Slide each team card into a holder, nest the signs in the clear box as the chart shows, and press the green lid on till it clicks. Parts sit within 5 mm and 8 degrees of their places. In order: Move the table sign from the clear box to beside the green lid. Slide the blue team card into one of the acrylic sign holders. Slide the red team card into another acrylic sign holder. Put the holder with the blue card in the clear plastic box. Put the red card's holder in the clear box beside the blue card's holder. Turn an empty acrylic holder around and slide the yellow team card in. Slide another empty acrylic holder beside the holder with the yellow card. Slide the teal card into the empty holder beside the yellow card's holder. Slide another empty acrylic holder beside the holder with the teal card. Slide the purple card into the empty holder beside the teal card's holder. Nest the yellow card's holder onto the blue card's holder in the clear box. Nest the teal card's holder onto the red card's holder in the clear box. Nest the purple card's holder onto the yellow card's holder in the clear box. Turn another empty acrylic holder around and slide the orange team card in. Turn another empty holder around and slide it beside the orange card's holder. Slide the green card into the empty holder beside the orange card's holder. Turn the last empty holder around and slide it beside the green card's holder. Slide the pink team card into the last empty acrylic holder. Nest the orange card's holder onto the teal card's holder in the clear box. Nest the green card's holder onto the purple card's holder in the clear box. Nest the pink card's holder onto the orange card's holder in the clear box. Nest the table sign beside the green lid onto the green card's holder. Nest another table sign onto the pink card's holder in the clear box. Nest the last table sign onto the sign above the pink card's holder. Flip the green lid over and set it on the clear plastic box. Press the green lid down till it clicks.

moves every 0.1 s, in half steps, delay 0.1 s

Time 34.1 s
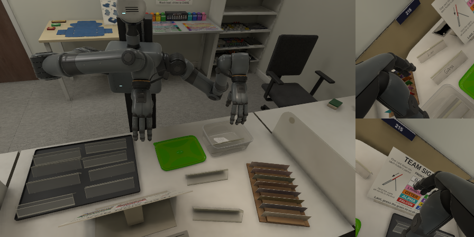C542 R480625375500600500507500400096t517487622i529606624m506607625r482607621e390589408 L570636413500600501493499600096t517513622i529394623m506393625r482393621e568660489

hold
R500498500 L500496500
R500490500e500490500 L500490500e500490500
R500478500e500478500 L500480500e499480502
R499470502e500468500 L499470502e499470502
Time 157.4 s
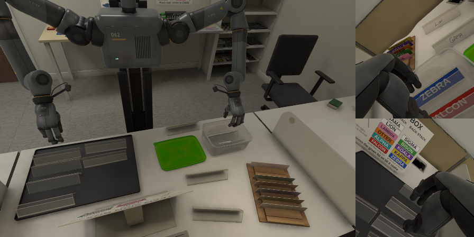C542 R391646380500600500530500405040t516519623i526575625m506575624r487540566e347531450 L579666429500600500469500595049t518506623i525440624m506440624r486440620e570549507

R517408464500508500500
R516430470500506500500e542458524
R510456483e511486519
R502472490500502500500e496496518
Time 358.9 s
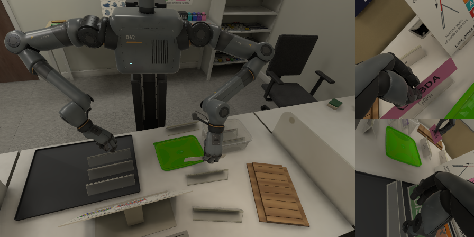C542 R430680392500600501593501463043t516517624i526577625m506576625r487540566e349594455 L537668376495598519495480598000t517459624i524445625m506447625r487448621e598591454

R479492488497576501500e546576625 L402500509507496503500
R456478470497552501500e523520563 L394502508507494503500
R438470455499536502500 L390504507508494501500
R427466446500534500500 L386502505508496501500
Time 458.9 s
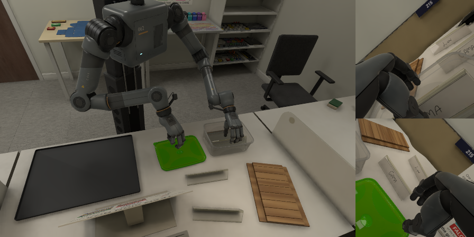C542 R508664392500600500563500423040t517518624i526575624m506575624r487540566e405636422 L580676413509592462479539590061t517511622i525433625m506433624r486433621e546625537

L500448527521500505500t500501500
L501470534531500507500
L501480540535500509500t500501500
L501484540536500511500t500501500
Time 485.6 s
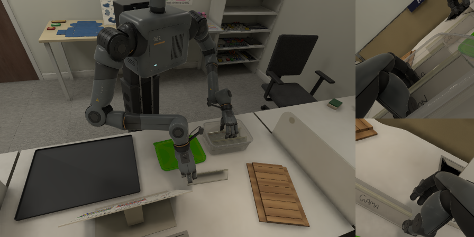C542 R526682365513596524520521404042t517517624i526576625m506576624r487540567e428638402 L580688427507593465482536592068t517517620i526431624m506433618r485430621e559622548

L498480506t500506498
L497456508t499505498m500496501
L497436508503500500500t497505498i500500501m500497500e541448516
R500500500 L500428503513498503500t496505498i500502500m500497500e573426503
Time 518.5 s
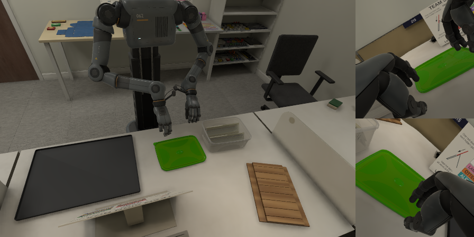C542 R499685424500600501533501406029t517524624i526570625m506569624r487540566e407636480 L528685448494589454466541585042t517482623i526424625m506424624r485424621e552635574

R509510496
hold
R498500501501500498500 L499498502498500499500
hold
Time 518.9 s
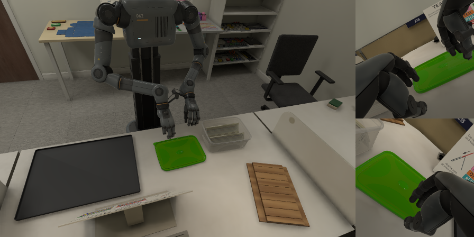C542 R500686424500600500534500406029t517524624i526570625m506569624r487540566e408636480 L528686448494588453465542583042t517482623i526424625m506424624r485424621e550636574

hold
hold
R500500500
R499516496
R499548489
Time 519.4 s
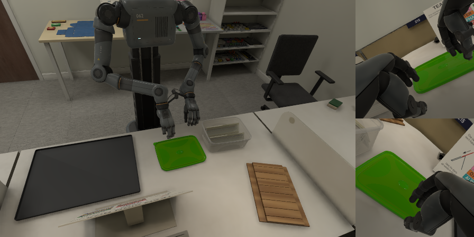C542 R500686424500600500534500406029t517524624i526570625m506569624r487540566e408636480 L527686448494588452465543583042t517482623i526424625m506424624r485424621e550636574

R499562487
R500552494
R501534498
R498514499500502500500 L500500500
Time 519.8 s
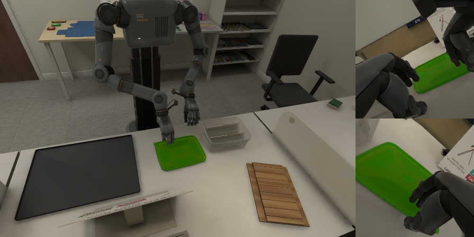C542 R500698422500600500534500406029t517524624i526570625m506569624r487540566e410637481 L527686447494588453465543583042t517482623i526424625m506424624r485424621e550636574

hold
R500504500
hold
Ri500501500
Rt500505500i500495500m500496500
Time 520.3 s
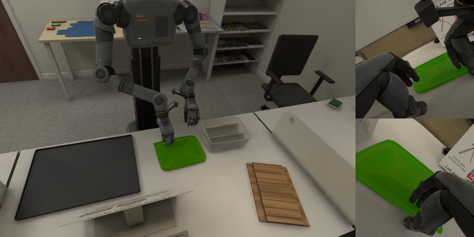C542 R500698422500600500533500406028t517524624i525569625m506569624r487540566e410637481 L527686447494588452465543583042t517482623i526424625m506424624r485424621e550636574

Rt500506500
Rt500506500m500496500
Rt500505500i499494500m500496501
Rt500505500i499494500m500496501
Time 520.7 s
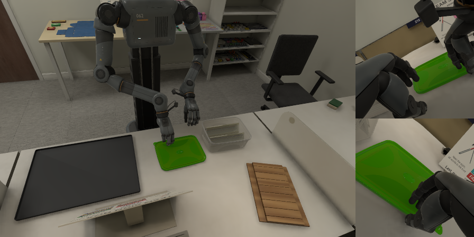C542 R500698421500600499533499406018t517531624i525566625m506564625r487540566e410637481 L527686447494588452465543583042t517482623i526424625m506424624r485424621e550636574

Rt500501500i499493500m500495500
Ri499491499m500494499
Ri499490498m500494499
Ri499490499m500495500
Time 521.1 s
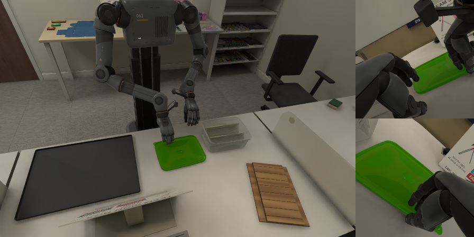C542 R500698421500600499533499406011t517531624i525559625m506558624r487540566e410637481 L527686447494588452465543583042t517482623i526424625m506424624r485424621e550636574

Ri499492499m500495500
Rm500495500
Rt501506498i500496498m500500499
Rt501509498i500496498m500500499r500500498
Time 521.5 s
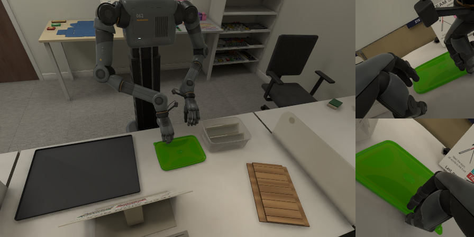C542 R500698421500600500533500406005t517531624i524553625m506552624r487540566e410637481 L527686447494588452465543583042t517482623i526424625m506424624r485424621e550636574

R498504501r500500497
R489502509t500507498m500499499r500500497
R477500525500498500500t500506498i500497499m500498499r500500497
R465502536500496500500i500495498r500500497e456502515
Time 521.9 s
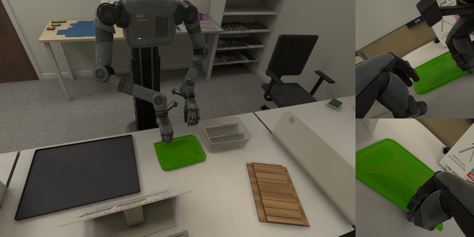C542 R498698424500600500533500406000t517537623i524552624m506553623r487540563e408638483 L528686447494588453465543583042t517482623i526424625m506424624r485424621e550636574

R462500541500496500500t501506498i500494498m500497499r500500497
R460500541t501507498
R462502541500496500500t501508498m500496499r500501498
R462502541i500494498r500501498
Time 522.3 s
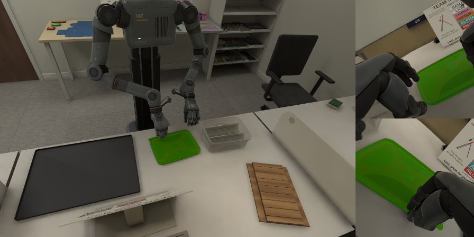C542 R490698433500600500536499407000t517537623i524551624m506552624r487541560e397638488 L527686447494588452465543583042t517482623i526424625m506424624r485424621e550636574

R462502541t501509498r500501498
R462502539501498502500r500501498
R462502539502496501500t501509497i499493497m500496498e457488519
R471502529
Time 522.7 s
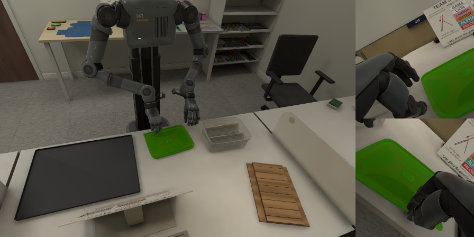C542 R482698442500600500538500408000t517537623i524551624m506552624r487542557e388636494 L527686447494588452465543583042t517482623i526424625m506424624r485424621e550636574

R486502515
Rt501508498i499494498r500501500
Rt501506499i500495499m500498499
Rt501505499r500500502
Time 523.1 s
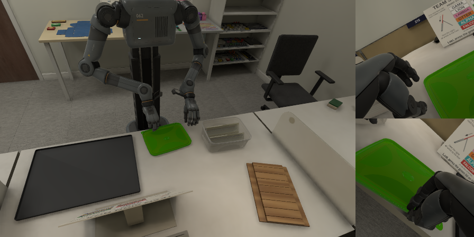C542 R480698443500600500538500408000t517537623i524550625m506552624r486543557e386636495 L528686447494588452465543583042t517482623i526424625m506424624r485424621e550636574

Rt501503499i500498499m500499500r500499501
R500502500t500501499i500500499m500499500r500500499
R500500500t500500499i500502500m500501500r500500499
R500498500t500499500i500502500m500502500
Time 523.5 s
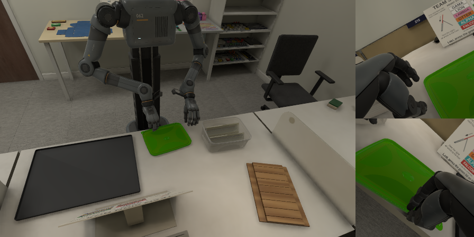C542 R480698443500600500538500408000t517536623i524552624m506552624r486542557e386636495 L527686447494588452465543583042t517482623i526424625m506424624r485424621e550636574

R501482498t500498500i500502500m500503500
R497454495498500499500t500497500i500503500m500503500
R486442482494498492500t500492500i501512500m500510500r500499503
R471456461486496482500t500487500i501516500m500515500r500498506
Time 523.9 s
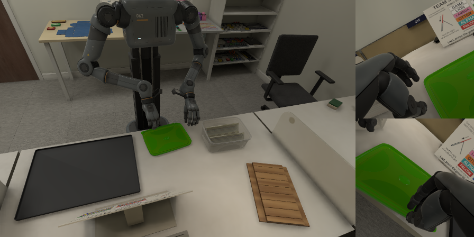C542 R479690442503600498539498408009t517532623i524557624m506557624r487542558e383634494 L528686447494588452465543583042t517482623i526424625m506424624r485424621e550636574

R459474445480494476500t500484500i502517500m500518500r500498506
R454488442478492473500t500489500i501513500r500499506e443468518
R454496440479492471500t500496500e456476525
R455498438479494469500t500499500e472490540
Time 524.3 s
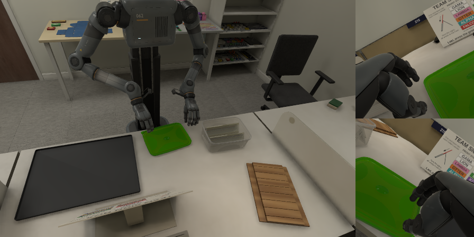C542 R470686429522596484541476412041t517518623i526575624m506575624r487540565e372628498 L527686447494588452465543583042t517482623i526424625m506424624r485424621e550636574

R456498442479494471500e492506552
R461500452482494476500r500500501
R472502467488496484500
R486502484
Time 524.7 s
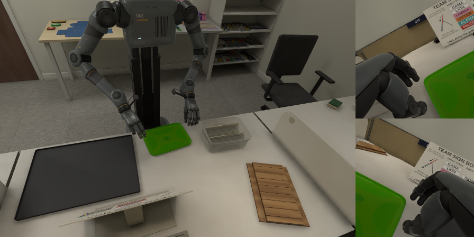C542 R463686418539589474540459418042t516517623i526576624m506575624r487540567e372630508 L527686447494588452465543583042t517482623i526424625m506424624r485424621e550636574

hold
hold
hold
R505522504 L496520499502494501500
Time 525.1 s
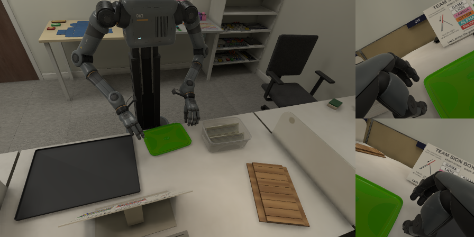C542 R463686418539588474539458418042t516517623i526576624m506575624r487540567e373631508 L528686447494588452465543583042t517482623i526424625m506424624r485424621e550636574

R509540507 L495538496502490501500
R509540507 L495538496500492500500
R505530505498498499500 L496528499
R503522503 L498522501
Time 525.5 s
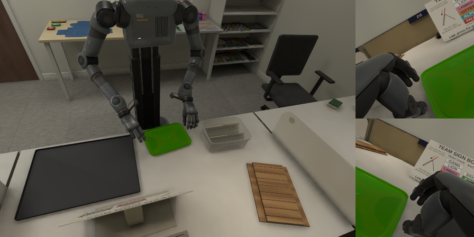C542 R464694419540588474540458419042t516517623i526576624m506575624r487540567e380636514 L527693447496588453460542582042t517482623i526424625m506424624r485424621e544639573

R503518503500500500500 L498516499e500502494
R502510501 L498510499
hold
hold
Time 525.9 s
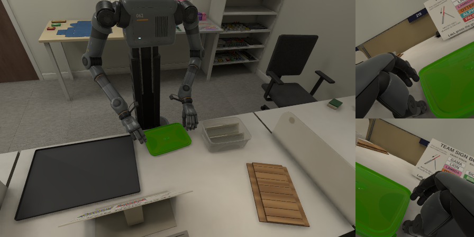C542 R465696419540588473540458419042t516517623i526576624m506575624r487540567e383637515 L526695447496588453461542582040t517480623i526424625m506424624r485424621e544639572

Lt500503501
hold
Lt500504501
R502502499 L501504498t500505501
R504504499 L497502497
R508506500 L493500496t500506501
R510504503 L489502495
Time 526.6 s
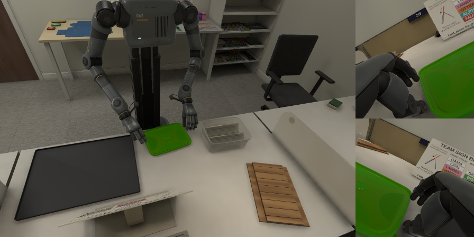C542 R465696419540588473540458419041t517518623i526576624m506575624r487540567e383638515 L526694447496588453461542582040t517481624i526424625m506424624r485424621e543639572

R509502505m500500501 L489502495
R511502505 L489504495
Rt502498501 L489504495t502505500
R508502502
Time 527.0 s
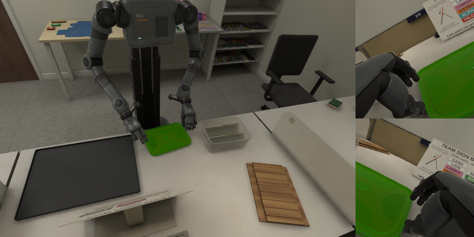C542 R467696420539588473540458419040t514519623i526576624m506576625r487540567e384638515 L524694446497588453461542582041t514482624i526424625m506424624r485424621e542640571

Rt504497501 Lt505505500
Rt505497501
Rt506497501 Lt506505501
R506492502 L495492496t507505501
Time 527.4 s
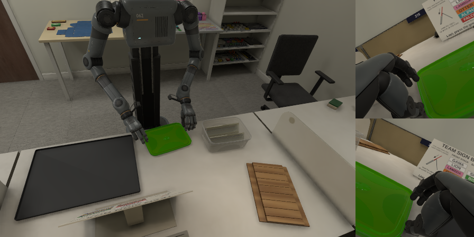C542 R467696420539588473540458419040t514519623i526576624m506575625r487540567e384638515 L524694446497588453461542582042t513482623i526424625m506424624r485424621e542640571

R507472504t507497501 L497470497t508505501
R513452512506502500500 L501450502503502503500
R519444528514504502500t508500500 L509440513512504508500t508499500e552476506
R523448544521506506500 L515442521520506510500t508498500
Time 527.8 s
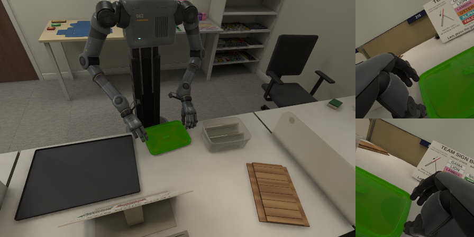C542 R467690421538589476540461417044t514515624i526576624m506575625r487540567e374632508 L525688447495589456461539583047t515488624i526424625m506424624r485424621e549637572

R527456551527508507500t508502500 L520450524524508511500t508496500
R528460556529510508500t509503500 L522454527526508511500
R528460557529510508500e491480456 L521454529526508511500t509495501
R528458557529508508500t509503500e500488461 L519454530526508511500t509495501
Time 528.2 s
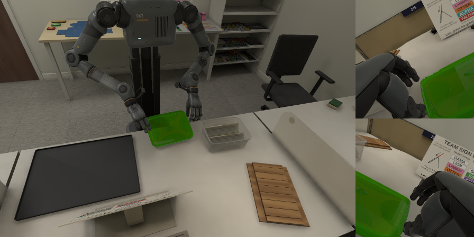C542 R471681432531595490536479409044t515515624i526576624m506575625r487540567e368625497 L531678453487595473465521591045t515486623i526424625m506424624r485424621e565627572

R528456557528508510500t509504500 L517456530528508512500
R530458558528508510500 L519458528528508512500t509496500
R532458557529510508500t510504500 L521460529528508512500
R541458555529508508500 L527460530527508514500t509497500
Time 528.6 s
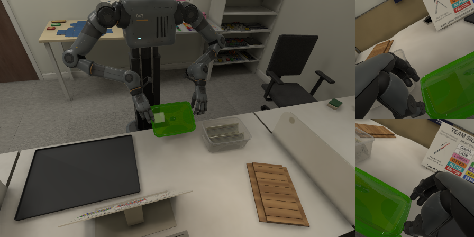C542 R475672443524597508531500405042t515517623i526576624m506575625r487540567e371625491 L537670461479598494470500595041t516482624i526424625m506424624r485424621e578612570

R552460554529508508500 L537464531528508512500t510498500
R565466549529506508500t510503501 L550470528526506511500t510499500
R578472540525506507500e594532460 L562478523524504511500
R587480532521504506500 L570484517521502508500
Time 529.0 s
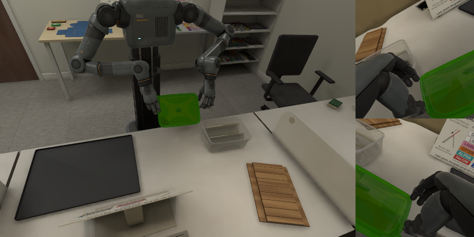C542 R485665454518595526526521406042t516518624i526576624m506575625r487540567e386632485 L548664468472595514477479595041t516481624i526424625m506424624r485424621e587596570

R593486526517502505500 L575490514517500507500t510500500
R594490520516500502500t511503500 L575492513515498506500
R595492518514500502500 L576494511513498506500
R594494513514502502500t511502499 L576496509512498503500
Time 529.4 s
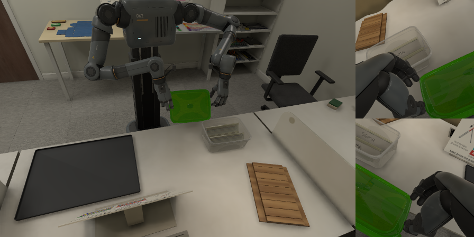C542 R503663458515592537524533409041t516518624i526576624m506575625r487540567e406635479 L565662472469591526479467592041t516482624i526424625m506424624r485424621e589587569

R593496509512502501500 L574498504512498503500t511499500
R590494504510502501500 L571500499510498503500
R586494497506502500500e580480474 L567500491507498504500
R582496489504502499500e567464458 L561500484
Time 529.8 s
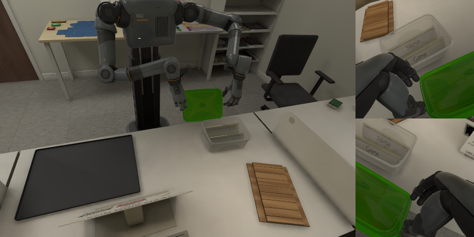C542 R521663459512588545523541412041t517518623i526576624m506575625r487540567e424633474 L583662473467589533479459589041t516482624i526424625m506424624r485424621e590586566

R575496483e558452449 L556500478502498501500
R569496482e552446448 L551500475t511500500
R565496481e549450458 L544500475
R552496485e542466476 L531500479
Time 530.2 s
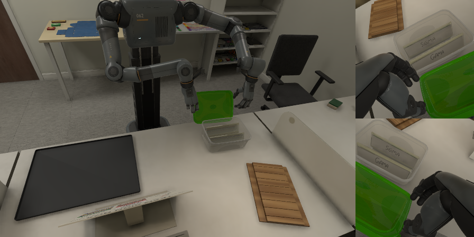C542 R535663455512588546523543413041t517518623i526576624m506575625r487540567e435622464 L597662468467588534480458588042t517482624i526424625m506424624r485424621e590590559

L509500490
hold
R507494506 L486498498
Rt509502500 Lt510498500
